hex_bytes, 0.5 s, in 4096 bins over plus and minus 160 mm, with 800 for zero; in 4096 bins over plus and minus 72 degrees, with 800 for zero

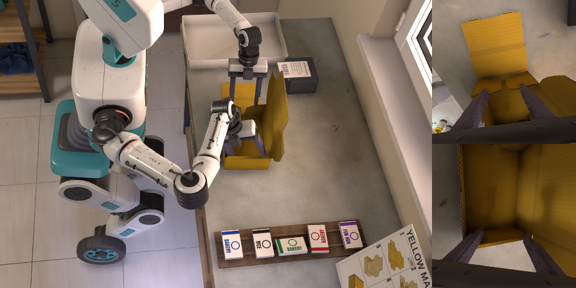R 222 1542 986, 41 91 -1, 91 -41 -8, 92. L 211 1532 1199, 2 96 -29, 100 -2 0, 74. Base. Camera 1613, 6 83 55, 100 -7 0

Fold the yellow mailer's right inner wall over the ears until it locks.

7E97978ED7F57DE7FD4797FB8027F680080080068B800800800
